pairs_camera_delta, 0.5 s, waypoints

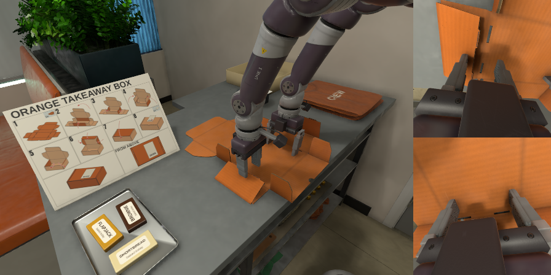R 269 29 791, 1 86 52, -67 -38 64, 93. L 129 88 664, 13 79 59, 73 -48 48, 50. Base. Camera 498, -7 -83 -56

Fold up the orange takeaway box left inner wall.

R: position x=+1 y=+10 z=+4 rotation rx=-0.4 ry=+0.0 rz=+0.3 grip=+1 | L: position x=+3 y=+17 z=+15 rotation rx=+0.7 ry=+0.4 rz=-0.6 grip=+1 | base forward=+0 left=+0 turn_left=+0.0
